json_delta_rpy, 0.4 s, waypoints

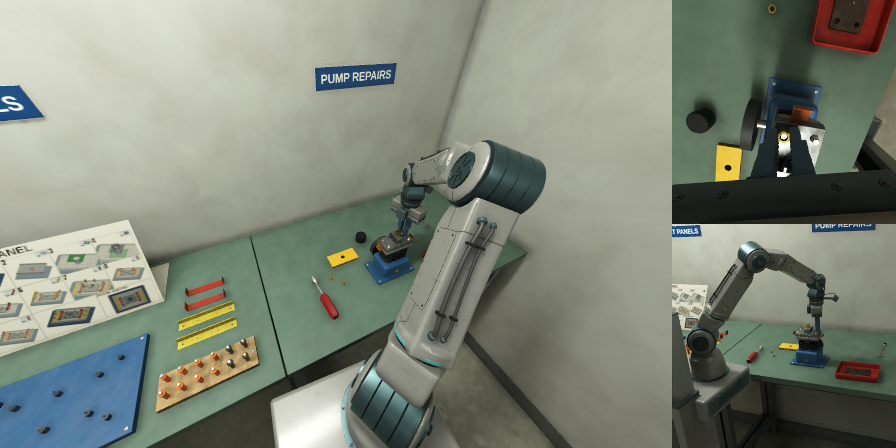R 484 -317 174, 0 0 -100, -93 -36 0, 12. Base. Head -20 41. Camera 3 121 727, 71 -26 -66, -35 -94 0

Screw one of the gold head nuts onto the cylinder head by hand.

{"arm": {"position": {"x": 0.6, "y": 0.0, "z": -0.7}, "rotation": {"roll": -0.4, "pitch": 0.0, "yaw": -36.8}, "grip": 0.00}}
